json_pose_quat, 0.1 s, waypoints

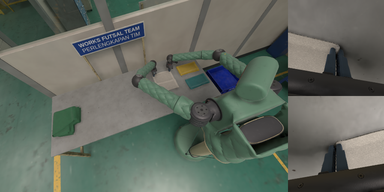R 869 49 815, -8 0 -100, -100 4 8, 4. L 873 270 815, -7 0 -100, 100 -4 -7, 4. Base. Camera -75 601 2160, 46 -7 -88, -33 -94 -9
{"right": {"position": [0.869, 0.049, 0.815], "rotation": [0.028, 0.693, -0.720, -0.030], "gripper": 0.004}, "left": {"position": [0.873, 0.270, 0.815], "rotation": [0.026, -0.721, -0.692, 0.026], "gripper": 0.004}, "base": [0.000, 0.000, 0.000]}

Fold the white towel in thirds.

{"right": {"position": [0.868, 0.048, 0.812], "rotation": [0.026, 0.693, -0.720, -0.030], "gripper": 0.000}, "left": {"position": [0.874, 0.270, 0.812], "rotation": [0.028, -0.720, -0.693, 0.025], "gripper": 0.000}, "base": [0.000, 0.000, 0.001]}
